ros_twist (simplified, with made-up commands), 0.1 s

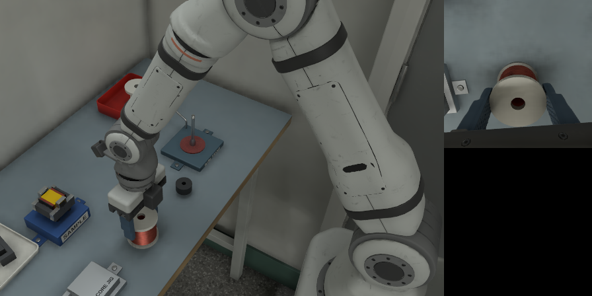R 489 -30 49, 0 0 -100, -20 -98 0, 62. Base. Camera 188 480 821, 20 -69 -70, -94 -33 5

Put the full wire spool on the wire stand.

twist: {linear: {x: -0.002, y: -0.001, z: 0.048}, angular: {x: 0.00, y: 0.00, z: 0.00}}
gripper: {position: 0.054}
cmd_vel: {linear: {x: 0.000, y: 0.000}, angular: {z: 0.00}}
